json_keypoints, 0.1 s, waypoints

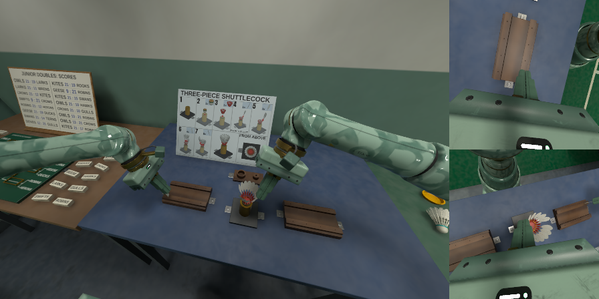R 396 -36 999, -39 32 -87, 9 95 31, 0. L 401 265 924, -1 -42 -91, -100 1 0, 0. Base. Camera 160 17 1351, 73 15 -66, 20 -98 0
{"right": {"points": [442.6, -73.9, 1102.6, 395.3, -45.4, 995.7, 397.2, -26.4, 1001.8]}, "left": {"points": [401.4, 316.3, 1032.2, 390.7, 265.5, 923.6, 410.7, 265.4, 923.5]}, "base": [0.0, 0.0, 0.000]}

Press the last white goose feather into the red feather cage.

{"right": {"points": [443.7, -71.8, 1097.1, 396.4, -43.2, 990.2, 398.3, -24.3, 996.3]}, "left": {"points": [401.2, 316.2, 1032.2, 391.0, 265.4, 923.5, 411.0, 265.3, 923.5]}, "base": [-0.1, 0.1, 0.000]}
